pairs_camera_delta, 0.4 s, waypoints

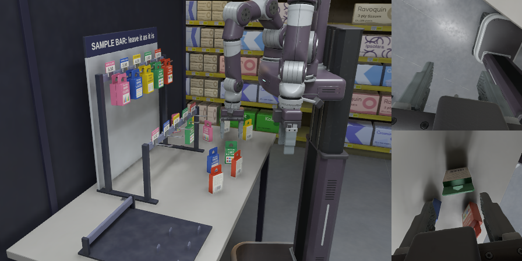R 152 21 1519, -1 94 35, 100 1 0, 66. L 275 45 1071, -1 94 35, 1 -35 94, 66. Base. Camera 1480, 1 -94 -35

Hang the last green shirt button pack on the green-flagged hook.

R: position x=+5 y=+2 z=+7 rotation rx=+0.0 ry=-0.1 rz=-0.2 | L: position x=+0 y=+0 z=+0 | base forward=+0 left=+0 turn_left=+0.0
